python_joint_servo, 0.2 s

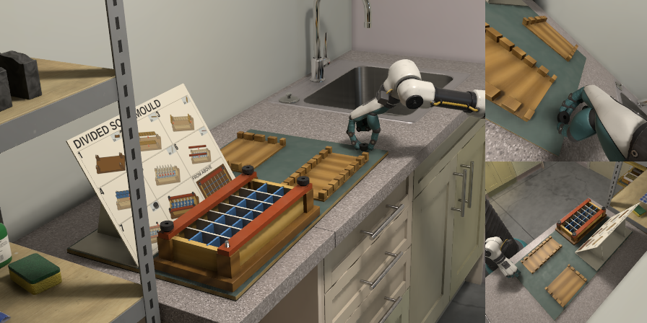R joints 10 26 96 2 -77 42, 477 -438 28, 0 0 -100, 77 -64 0, 19, tips 15 28 124, 24 61 126, 6 63 125, -10 40 64, -21 39 58. Torso joints 451. Base. Camera 1059 1423 815, -12 -91 -39, -99 16 -6
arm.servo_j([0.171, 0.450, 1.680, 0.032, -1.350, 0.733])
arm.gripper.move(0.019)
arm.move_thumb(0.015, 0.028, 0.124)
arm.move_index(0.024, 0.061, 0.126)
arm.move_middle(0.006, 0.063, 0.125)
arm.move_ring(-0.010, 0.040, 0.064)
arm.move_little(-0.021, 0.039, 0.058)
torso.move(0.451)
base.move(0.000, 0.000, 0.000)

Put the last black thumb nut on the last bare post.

arm.servo_j([0.173, 0.454, 1.688, 0.036, -1.360, 0.733])
arm.gripper.move(0.004)
arm.move_thumb(0.016, 0.041, 0.121)
arm.move_index(0.023, 0.054, 0.124)
arm.move_middle(0.006, 0.058, 0.123)
arm.move_ring(-0.010, 0.040, 0.061)
arm.move_little(-0.020, 0.040, 0.055)
